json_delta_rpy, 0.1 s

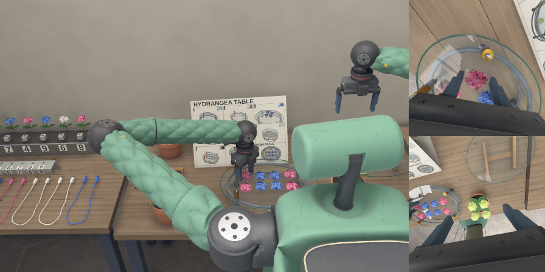R 632 -215 382, 0 0 -100, 0 -100 0, 110. L 622 177 104, 0 0 -100, 68 -73 0, 56. Camera -555 257 1168, 80 5 -59, 1 -100 -7

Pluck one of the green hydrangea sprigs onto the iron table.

{"right": {"position": {"x": -0.7, "y": 0.2, "z": -1.4}, "rotation": {"roll": 0.0, "pitch": 0.1, "yaw": 0.5}, "grip": 0.64}, "left": {"position": {"x": 0.1, "y": 0.1, "z": 2.5}, "grip": 0.56}}
